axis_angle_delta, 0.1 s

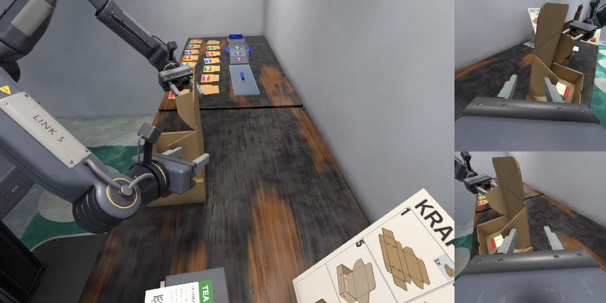R 621 -129 970, 47 82 -33, 87 -49 2, 56. L 619 174 969, 47 -82 -34, -87 -49 -2, 56. Base. Camera 664 -554 1307, 7 79 -61, 99 -11 -2

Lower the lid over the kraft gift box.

right position: 0.7 1.0 0.0; rotation: 0.01 0.18 0.98 9.2; gripper: 5.6
left position: 0.7 -0.8 0.0; rotation: -0.04 0.17 -0.99 9.1; gripper: 5.6
base: 0.0 0.0 0.0
